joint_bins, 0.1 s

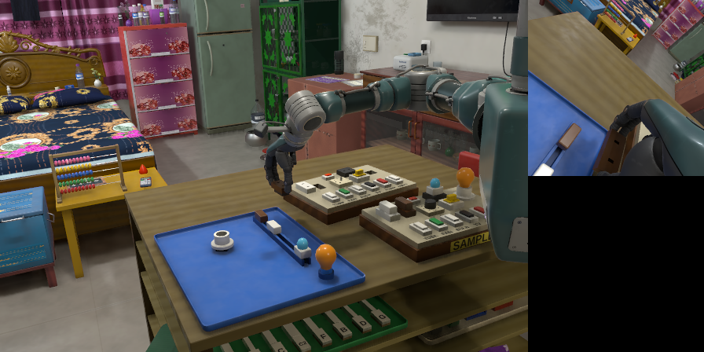R joints 88 68 -91 113 51 -88 91, 533 -331 110, 0 -1 -100, 71 -70 0, 51, tips 15 14 124, 24 80 126, 6 80 125, -9 41 58, -21 40 53. Torso joints 595. Base. Camera 189 749 528, 32 -89 -33, -95 -32 -6

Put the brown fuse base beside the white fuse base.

127 140 130 128 129 135 118 96 128 128 128 128 128 128 128 128 128 128 128 128 128 128 128 128 128 128 128
